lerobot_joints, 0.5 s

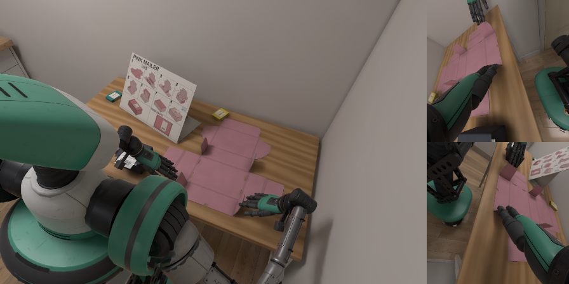R joints -18 49 28 102 80 -94 -77, 308 -452 66, -6 -16 -99, 32 93 -17, 30, tips 56 103 74, 29 148 91, 4 149 108, -17 145 97, -40 124 84. L joints 41 44 -66 125 54 -70 -2, 311 30 64, -5 16 -99, -29 94 17, 30, tips 55 -104 75, 27 -144 96, 7 -154 102, -17 -145 97, -40 -124 84. Torso joints 357. Base. Camera -160 -376 937, 64 20 -74, 37 -93 6
{"right_j1.pos": -18.4, "right_j2.pos": 49.3, "right_j3.pos": 28.1, "right_j4.pos": 101.8, "right_j5.pos": 79.9, "right_j6.pos": -93.6, "right_j7.pos": -76.6, "right_grip.pos": 31, "right_thumb_x.pos": 55.7, "right_thumb_y.pos": 103.5, "right_thumb_z.pos": 74.4, "right_index_x.pos": 28.7, "right_index_y.pos": 147.8, "right_index_z.pos": 90.9, "right_middle_x.pos": 3.7, "right_middle_y.pos": 148.7, "right_middle_z.pos": 107.9, "right_ring_x.pos": -17.3, "right_ring_y.pos": 145.0, "right_ring_z.pos": 97.3, "right_little_x.pos": -40.0, "right_little_y.pos": 124.4, "right_little_z.pos": 83.6, "left_j1.pos": 41.1, "left_j2.pos": 43.9, "left_j3.pos": -66.3, "left_j4.pos": 124.7, "left_j5.pos": 54.0, "left_j6.pos": -69.6, "left_j7.pos": -2.0, "left_grip.pos": 31, "left_thumb_x.pos": 55.2, "left_thumb_y.pos": -104.0, "left_thumb_z.pos": 74.5, "left_index_x.pos": 26.6, "left_index_y.pos": -144.4, "left_index_z.pos": 95.6, "left_middle_x.pos": 6.9, "left_middle_y.pos": -153.6, "left_middle_z.pos": 102.3, "left_ring_x.pos": -17.4, "left_ring_y.pos": -145.1, "left_ring_z.pos": 97.3, "left_little_x.pos": -40.0, "left_little_y.pos": -124.5, "left_little_z.pos": 83.6, "t1.pos": 356.8, "forward.pos": 0.0, "left.pos": 0.0, "turn_left.pos": 0.0}

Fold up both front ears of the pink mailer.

{"right_j1.pos": -13.3, "right_j2.pos": 53.4, "right_j3.pos": 9.4, "right_j4.pos": 117.3, "right_j5.pos": 64.9, "right_j6.pos": -92.4, "right_j7.pos": -54.0, "right_grip.pos": 33, "right_thumb_x.pos": 56.3, "right_thumb_y.pos": 103.5, "right_thumb_z.pos": 74.3, "right_index_x.pos": 25.7, "right_index_y.pos": 142.9, "right_index_z.pos": 97.3, "right_middle_x.pos": 8.3, "right_middle_y.pos": 160.0, "right_middle_z.pos": 92.5, "right_ring_x.pos": -17.3, "right_ring_y.pos": 144.4, "right_ring_z.pos": 97.6, "right_little_x.pos": -40.0, "right_little_y.pos": 124.7, "right_little_z.pos": 83.6, "left_j1.pos": 49.2, "left_j2.pos": 23.9, "left_j3.pos": -72.8, "left_j4.pos": 112.5, "left_j5.pos": 51.3, "left_j6.pos": -84.1, "left_j7.pos": 6.0, "left_grip.pos": 33, "left_thumb_x.pos": 55.4, "left_thumb_y.pos": -104.1, "left_thumb_z.pos": 74.2, "left_index_x.pos": 26.7, "left_index_y.pos": -143.6, "left_index_z.pos": 96.7, "left_middle_x.pos": 4.7, "left_middle_y.pos": -159.1, "left_middle_z.pos": 93.3, "left_ring_x.pos": -17.3, "left_ring_y.pos": -144.7, "left_ring_z.pos": 98.0, "left_little_x.pos": -40.0, "left_little_y.pos": -124.7, "left_little_z.pos": 83.6, "t1.pos": 356.8, "forward.pos": 0.0, "left.pos": 0.0, "turn_left.pos": 0.0}
